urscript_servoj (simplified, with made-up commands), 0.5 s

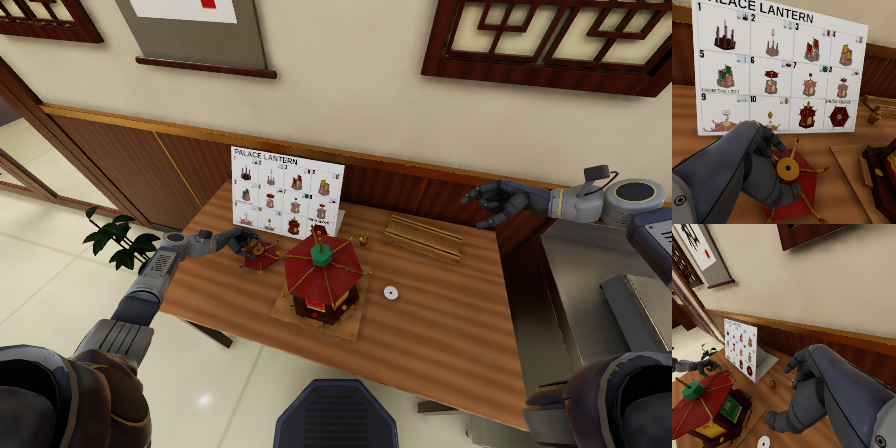R joints 83 78 -87 79 134 -64 -8, 488 -321 331, -11 78 -61, 99 14 0, 41, tips 15 8 125, 15 85 125, 7 43 74, -10 40 66, -21 39 59. L joints 52 46 -63 37 105 -60 -37, 565 283 56, -9 -70 -71, -99 13 0, 33, tips 15 -14 124, 15 -80 125, 6 -44 75, -10 -40 66, -21 -39 59. Torso joints 643. Base. Camera 110 0 740, 64 0 -77, 1 -100 0
right: servoj([1.4446, 1.3630, -1.5193, 1.3722, 2.3458, -1.1098, -0.1460])
right: rq_move(146)
right: set_thumb([0.015, 0.008, 0.125])
right: set_index([0.015, 0.085, 0.125])
right: set_middle([0.007, 0.043, 0.074])
right: set_ring([-0.010, 0.040, 0.066])
right: set_little([-0.021, 0.039, 0.059])
left: servoj([0.9057, 0.7970, -1.0974, 0.6482, 1.8262, -1.0486, -0.6534])
left: rq_move(167)
left: set_thumb([0.015, -0.014, 0.124])
left: set_index([0.015, -0.080, 0.125])
left: set_middle([0.006, -0.044, 0.075])
left: set_ring([-0.010, -0.040, 0.066])
left: set_little([-0.021, -0.039, 0.059])
set_torso([0.643])
set_base([0.000, 0.000, 0.0000])

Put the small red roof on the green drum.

left: servoj([0.8707, 0.7845, -1.0738, 0.5916, 1.8400, -1.0337, -0.7009])
left: rq_move(172)
left: set_thumb([0.015, -0.016, 0.124])
left: set_index([0.015, -0.078, 0.125])
left: set_middle([0.006, -0.044, 0.074])
left: set_little([-0.021, -0.039, 0.060])
set_base([0.000, 0.000, 0.0001])
